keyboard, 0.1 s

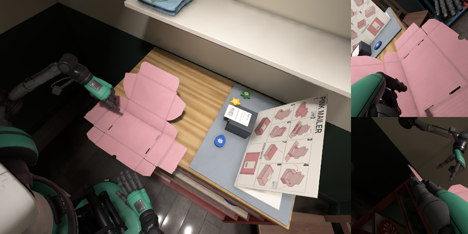R -130 845 105, -18 84 52, -59 -51 62, 30, tips 55 104 74, 27 144 97, 4 153 102, -18 145 97, -40 123 86. L -268 681 455, 5 99 15, -88 -3 48, 71, tips 16 12 123, 15 -105 124, 6 -44 74, -10 -40 66, -21 -39 60. Base. Camera 1640, 5 87 50, 100 -6 0

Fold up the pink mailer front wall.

R> a4 f17 s3 i2 e1 x1 L> d19 f5 s14
